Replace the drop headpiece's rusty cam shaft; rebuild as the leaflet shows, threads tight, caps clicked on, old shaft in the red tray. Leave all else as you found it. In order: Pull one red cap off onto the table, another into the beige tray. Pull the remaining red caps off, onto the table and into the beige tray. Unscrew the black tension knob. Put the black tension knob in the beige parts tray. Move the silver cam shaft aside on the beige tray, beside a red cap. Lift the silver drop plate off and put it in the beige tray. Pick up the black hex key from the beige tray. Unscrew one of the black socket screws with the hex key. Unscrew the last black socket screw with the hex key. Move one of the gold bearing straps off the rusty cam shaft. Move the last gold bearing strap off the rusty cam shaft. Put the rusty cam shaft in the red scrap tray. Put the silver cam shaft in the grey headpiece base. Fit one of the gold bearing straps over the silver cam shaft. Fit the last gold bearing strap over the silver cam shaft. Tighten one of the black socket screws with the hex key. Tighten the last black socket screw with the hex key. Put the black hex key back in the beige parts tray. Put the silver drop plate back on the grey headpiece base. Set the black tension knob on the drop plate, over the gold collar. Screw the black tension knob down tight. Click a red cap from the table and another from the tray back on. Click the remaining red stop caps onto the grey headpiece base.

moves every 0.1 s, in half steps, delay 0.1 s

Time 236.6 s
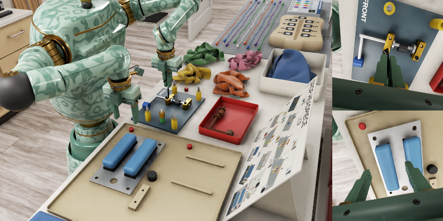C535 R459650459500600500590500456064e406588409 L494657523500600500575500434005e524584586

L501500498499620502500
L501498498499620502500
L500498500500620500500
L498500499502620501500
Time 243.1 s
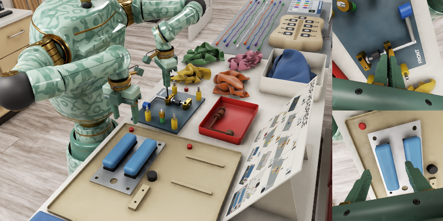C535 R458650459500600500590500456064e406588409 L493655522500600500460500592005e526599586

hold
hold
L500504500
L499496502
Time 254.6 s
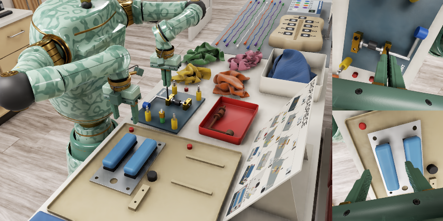C535 R458650459500600500590500456064e406588409 L493655521500600499409500541005e526602586

L497494501
L498490496
L497490493
hold
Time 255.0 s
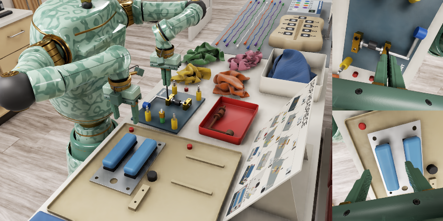C535 R458650459500600500590500456064e406588409 L493653520500600500409500541005e526601585

hold
hold
L500504504
L501508510501502498500
L502508508
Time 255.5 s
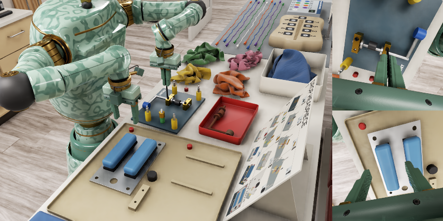C535 R459650459500600500590500456064e406588409 L493654521500600500409500541005e526602586

L501506503
L500506500
L498508499
hold
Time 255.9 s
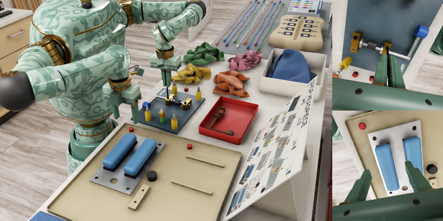C535 R459650459500600500590500456064e406588409 L493656522500600500409500542005e526602586

hold
L499502502499548502500
L499500502499598502500
L499500502499620502500
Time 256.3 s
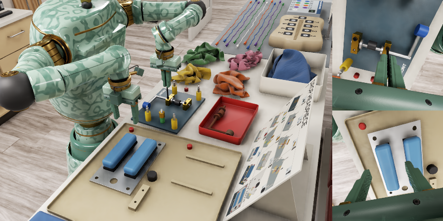C535 R459650459500600500590500456064e406588409 L493656522500600500421500562005e526600586

L499498502500620500500
L499500502500618500500
L499500502500618500500
L498500503502618501500
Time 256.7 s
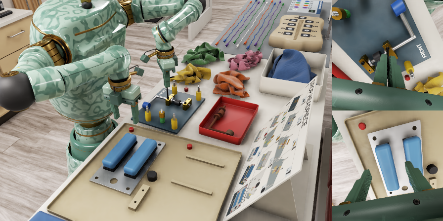C535 R459650459500600500590500456064e406588409 L493656522500600500498500600005e526593586

L501500503502620501500
L501500503502620501500
L501500503500618500500
L501500503500618500500
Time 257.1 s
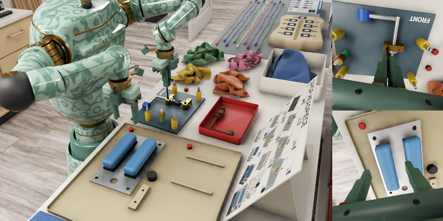C535 R458650459500600500590500456064e406588409 L493656522500600500576500565005e525588586

L501500503502620501500
L501500503502620501500
L501500503502620501500
L501500503502620501500
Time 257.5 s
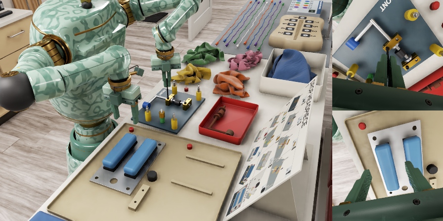C535 R458650459500600500590500456064e406588409 L493656522500600499598500482005e524583585

L502500501502620501500
L502500501502620501500
L502500501500622500500
L502500501500620500500
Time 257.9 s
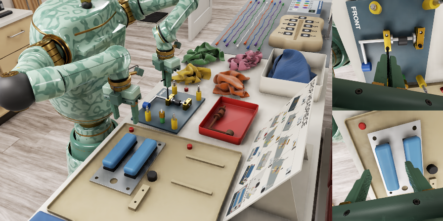C535 R458650459500600500590500456064e406588409 L493656522500600500548500412005e523580585

L502500501500618500500
L502500501501620498500
L500500500501620498500
L500500500503620499500
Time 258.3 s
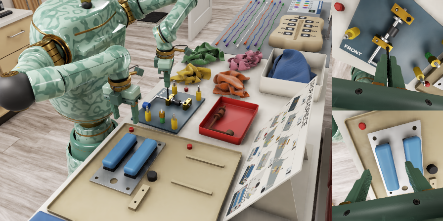C535 R458650459500600500590500456064e406588409 L493656522500600499463499407005e521576584

L500500500502612501500
L500494500500570500500
L499490502500518500500
L501490503501456498500
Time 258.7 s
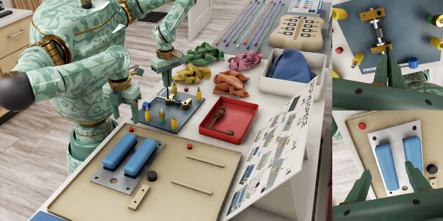C535 R459650459500600500590500456064e406588409 L493655522500600500415500448005e521574583

L502496501501406498500
L500500500499386497500
L499500502499382497500e504508505
L499498502499380497500
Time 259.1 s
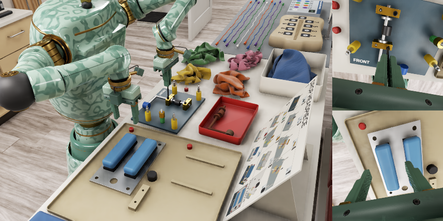C535 R459650459500600500590500456064e406588409 L493655522500600500465500406005e521576584

L499498502498380499500
L499500502498380499500
L500500504500380500500
L499500502501382498500
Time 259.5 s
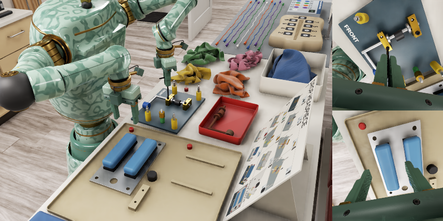C535 R459650459500600500590500456064e406588409 L493655522500600500551500414005e523580585

L497498501501380498500
L497498501499380497500e503512502
L497500501499380497500
L497500501499380497500
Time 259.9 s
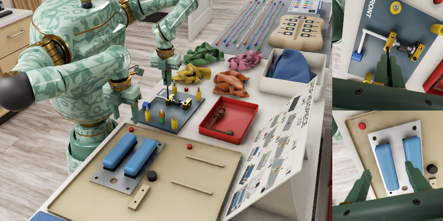C535 R459650459500600500590500456064e406588409 L493654522500600500599500485005e523583586

L497500501501380498500
L498500499501380498500
L498498499499380497500
L498498499499382497500
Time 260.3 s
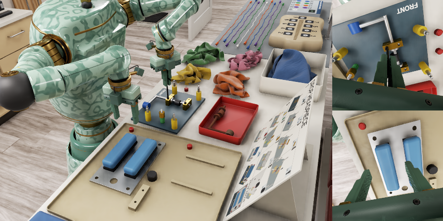C535 R459650459500600500590500456064e406588409 L493655522500600500574500567005e525588586

L497500501498380499500
L498500499500380500500e503520499
L498500499501380498500
L499498497501380498500
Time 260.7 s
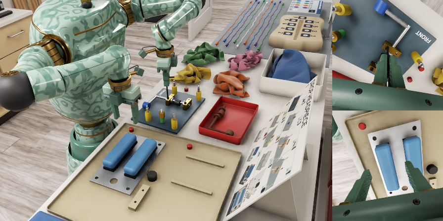C535 R459650459500600500590500456064e406588409 L493655522500600500495500600005e525592586

L500498500501380498500
L500500500501382498500
L500500500501390498500
L500500500500430500500
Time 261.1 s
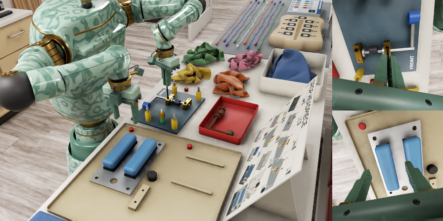C535 R459650459500600500590500456064e406588409 L493655522500600501420500560005e526598586

L500500500498474499500
L497502501
L497502501500500500500
L500504500
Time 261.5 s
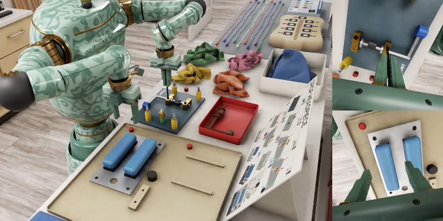C535 R459650459500600500590500456064e406588409 L493655522500600500409500542005e526600586

L500506500
hold
hold
hold
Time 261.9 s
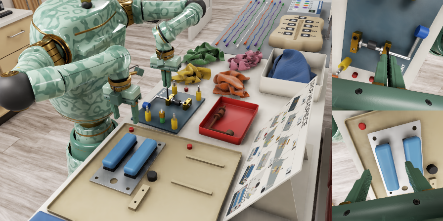C535 R459650459500600500590500456064e406588409 L493656522500600500409500542005e526600586

L499500502500548500500
L499498502499596502500
L499498502499618502500
L499500502500618500500
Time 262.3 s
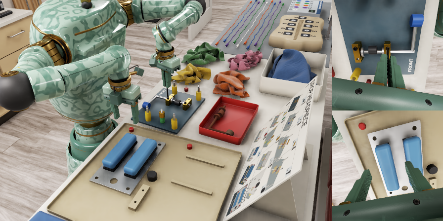C535 R459650459500600500590500456064e406588409 L493656522500600500445500584005e526596586

L498500503500620500500
L498500503500618500500
L500500504502618501500
L501500503502618501500
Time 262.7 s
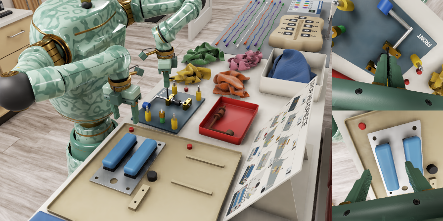C535 R459650459500600500590500456064e406588409 L493656522500600499529500596005e525591586

L501500503502620501500
L501500503500620500500
L501500503500618500500
L501500503502618501500
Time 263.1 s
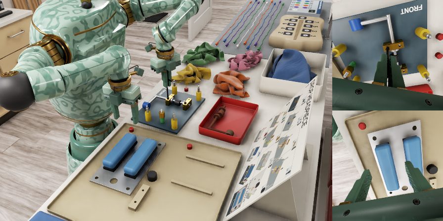C535 R458650459500600500590500456064e406588409 L493656522500600499593500538005e524586586

L501500503502618501500
L501500503502620501500
L501500503502618501500
L502500501502618501500
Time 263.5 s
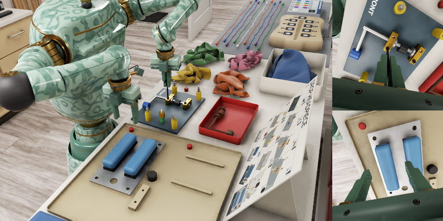C535 R458650459500600500590500456064e406588409 L493656522500600500588500453005e523582585

L502500501502620501500
L502500501500620500500
L502500501500618500500
L502500501500614500500
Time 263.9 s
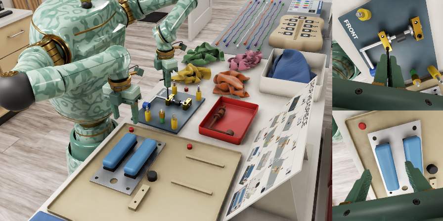C535 R458650459500600500590500456064e406588409 L493656522500600499520500402005e522578584

L502500501501590498500
L502500501501562498500
L502500501501546498500
L502500501500542500500
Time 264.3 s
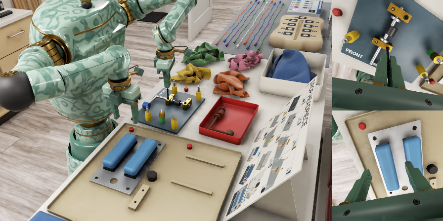C535 R458650459500600500590500456064e406588409 L493656522500600500468500405005e521576584

L502500501501542498500
L500500500501544498500
L500500500501544498500
L500500500500544500500
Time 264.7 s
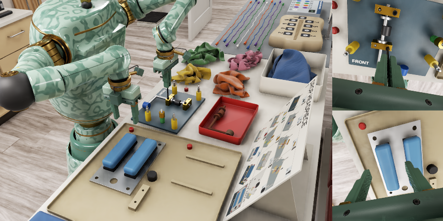C535 R458650459500600500590500456064e406588409 L493656522500600500439500421005e521575583

L502500501500542500500
L500500500500542500500
L499500502501542498500
L499500502501544498500
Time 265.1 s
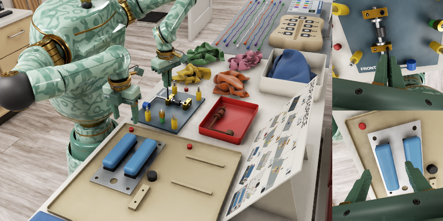C535 R459650459500600500590500456064e406588409 L493656521500600500417500444005e521574583

L499500502500544500500
L502500501502542501500
L500500500502542501500
L499500502501540498500
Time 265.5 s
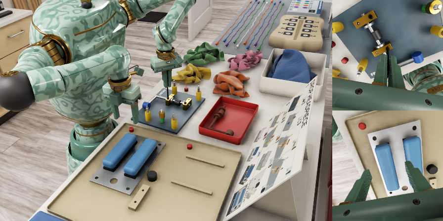C535 R458650459500600500590500456064e406588409 L493656521499600500404500473005e520574583

L499500502501526498500
L501500503500510500500
hold
hold
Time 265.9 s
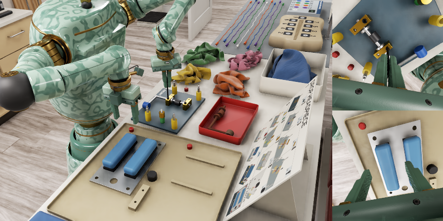C535 R458650459500600500590500456064e406588409 L493656521500600499401500485005e520574583

L499494502
L500490500501490498500
L502490501501450498500
L502496501501406498500e500500500
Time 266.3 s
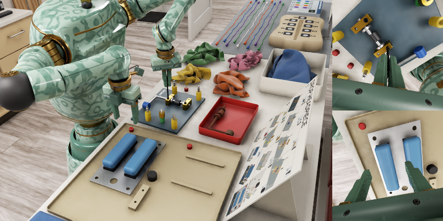C535 R459650459500600500590500456064e406588409 L493655522500600500405500470005e520573583

L501500503501384498500
L499500502500382500500
L499498502498382499500
L499498502499382497500
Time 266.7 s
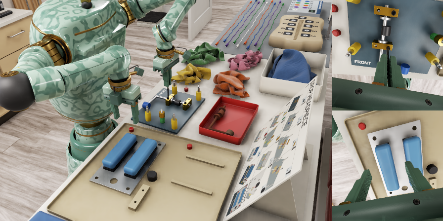C535 R459650459500600500590500456064e406588409 L493655522500600500461500408005e521575584

L499498502501382498500
L499500502500382500500
L499500502499380497500
L499500502499380497500e502506501
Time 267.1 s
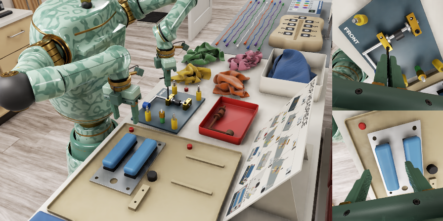C535 R459650459500600500590500456064e406588409 L493655522500600500546500411005e522578585

L499500502499380497500
L499498502499380497500
L497498501501382498500
L497500501500380500500
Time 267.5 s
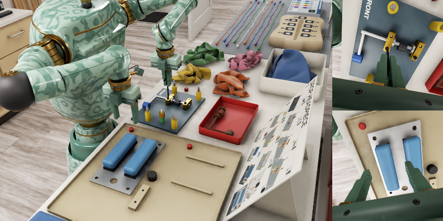C535 R459650459500600500590500456064e406588409 L493655522500600500598500480005e523580585

L497500501498380499500
L497498501499380497500
L497498501501380498500
L498500499501380498500
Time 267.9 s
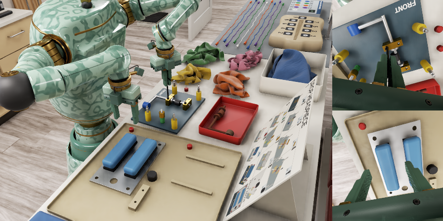C535 R459650459500600500590500456064e406588409 L493655522500600500578500563005e524585586

L498500499501380498500
L498500499501382498500
L498500499501380498500
L498500499499380497500
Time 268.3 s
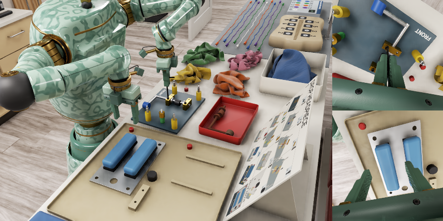C535 R459650459500600500590500456064e406588409 L493655522500600500501500600005e525590586

L498498499499380497500e503520499
L500498500501388498500
L500500500500428500500
L500502500500474500500
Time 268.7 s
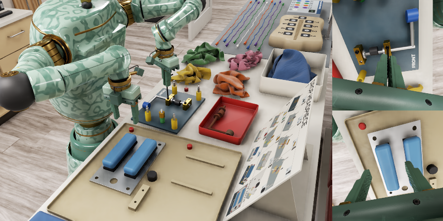C535 R459650459500600500590500456064e406588409 L493655522500600500433500574005e526594586

hold
L498502499
L498504499
L499506502
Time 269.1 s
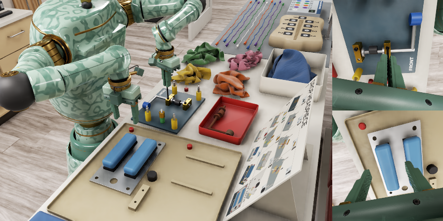C535 R459650459500600500590500456064e406588409 L493655522500600500431500573005e526595586

L499504502
hold
hold
L499500502500510500500
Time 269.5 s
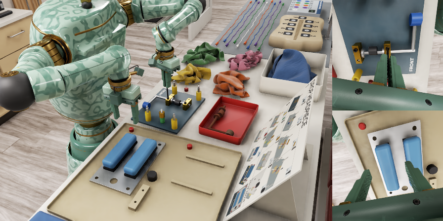C535 R459650459500600500590500456064e406588409 L493656522500600500431500573005e526595586

L499498502500524500500
L499498502500536500500
L499498502500544500500
L499498502500546500500
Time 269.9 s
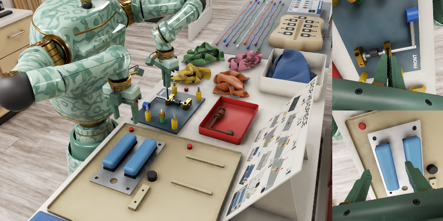C535 R459650459500600500590500456064e406588409 L493656522500600500451500587005e526594586

L499498502502546501500
L499498502502546501500
L499498502500548500500
L499498502500548500500
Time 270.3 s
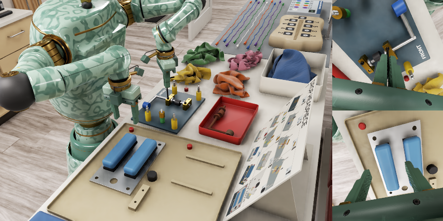C535 R459650459500600500590500456064e406588409 L493656522500600500484500599005e525592586

L499498502500546500500
L499498502500546500500
L499498502500546500500
L499498502500546500500
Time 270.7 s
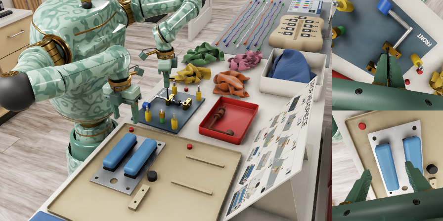C535 R459650459500600500590500456064e406588409 L493656522500600500518500598005e525590586

L499498502502546501500
L499498502502546501500
L498498503500546500500
L498498503500546500500
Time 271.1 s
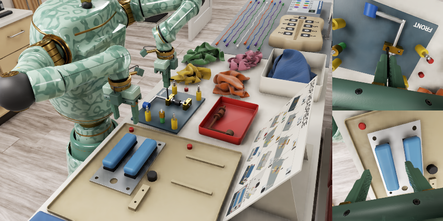C535 R459650459500600500590500456064e406588409 L493656522500600500551500586005e525588586

L501498503502546501500
L501498503502546501500
L498498503500546500500
L498498503501546498500
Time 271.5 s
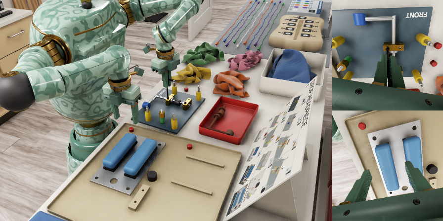C535 R459650459500600500590500456064e406588409 L493656522500600499577500564005e524586586

L501498503503546499500
L501498503502546501500
L501498503502546501500
L500498504502546501500
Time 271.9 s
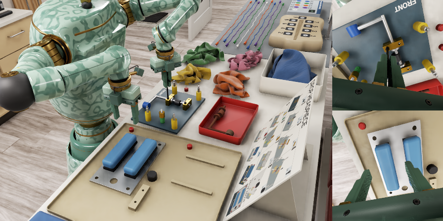C535 R459650459500600500590500456064e406588409 L493656522500600499594500534005e524584585

L501498503502546501500
L501498503502546501500e497486498
L501498503501546498500
L500498504501546498500
